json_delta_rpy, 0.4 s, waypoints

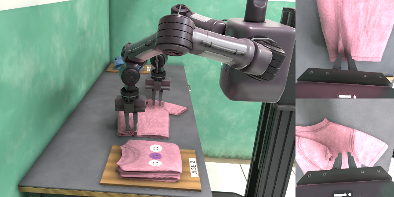R 392 -157 810, 0 0 -100, -100 3 0, 18. L 481 101 811, -6 0 -100, -100 3 6, 18. Base. Camera 374 1083 1317, 5 -93 -37, -100 -6 3

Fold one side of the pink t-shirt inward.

{"right": {"position": {"x": 0.1, "y": 0.0, "z": 0.0}}, "left": {"position": {"x": 22.7, "y": 0.0, "z": 6.8}, "rotation": {"roll": -0.1, "pitch": -2.9, "yaw": -0.3}, "grip": 0.00}, "base": {"forward": 0.0, "left": -0.1, "turn_left": 0.0}}
